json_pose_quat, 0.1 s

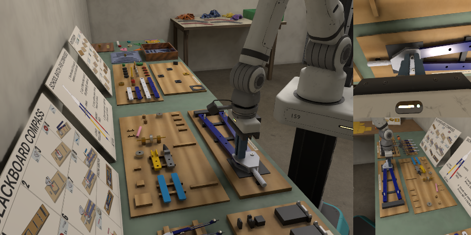R 453 -122 45, 0 0 -100, -70 -72 0, 10. Base. Camera 1147 132 511, -74 -50 -44, -55 83 -1
{"arm": {"position": [0.453, -0.122, 0.045], "rotation": [0.002, 0.926, -0.377, 0.001], "gripper": 0.010}, "base": [0.000, 0.000, 0.000]}

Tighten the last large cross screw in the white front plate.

{"arm": {"position": [0.453, -0.122, 0.044], "rotation": [0.002, 0.808, -0.590, 0.000], "gripper": 0.000}}
